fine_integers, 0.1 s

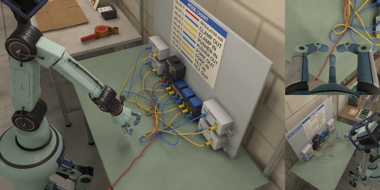R 409 -4 116, 41 12 -91, 76 -60 26, 24, tips 0 -20 133, 18 10 132, -17 10 133. Base. Camera 447 -811 1105, 1 72 -70, 100 -2 0
40894,-437,11634,26550,13712,6550,2401,0,-1979,13287,1760,989,13230,-1744,986,13266,0,0,0

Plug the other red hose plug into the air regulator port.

39754,-5612,10468,26858,13817,4643,2391,0,-1981,13240,1769,987,13223,-1733,954,13259,-1,-2,0
